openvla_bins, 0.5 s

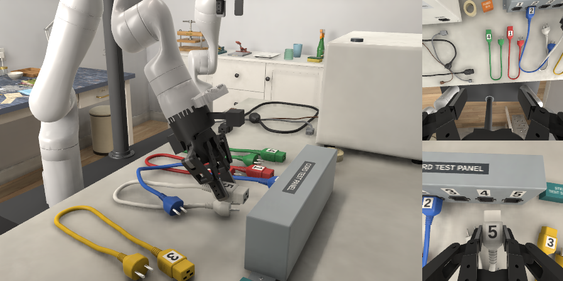R 21 77 715, 45 89 10, -43 31 -85, 33. L 47 -318 979, -1 94 34, -52 29 -80, 85. Camera 414, 1 -94 -34

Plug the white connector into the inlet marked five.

127 169 104 127 134 130 2 128 128 128 128 128 128 255
